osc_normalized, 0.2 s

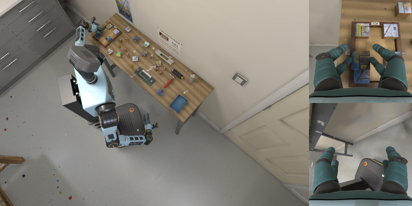R 300 -174 692, 33 77 -54, 36 -63 -69, 112, tips 19 -66 131, 19 66 131, -19 66 131, -19 -66 131. L 129 757 890, 55 30 -78, 48 -88 0, 54, tips 19 35 131, 19 -35 131, -19 -28 131, -19 31 132. Base. Camera 285 -584 2324, 6 32 -95, 95 -32 -5

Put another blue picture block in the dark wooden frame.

[0.000, 0.000, 0.000, 0.000, 0.000, 0.000, -1.00, 0.000, 0.000, 0.000, 0.000, 0.000, 0.000, 0.000, 0.000, 0.000, 0.000, 0.000, 0.000, 0.031, -0.008, -0.009, -0.002, 0.000, -0.014, 0.03, 0.000, 0.000, 0.000, 0.000, 0.000, 0.000, 0.000, 0.000, 0.000, 0.000, 0.000, 0.000, 0.000, 0.000, 0.000]
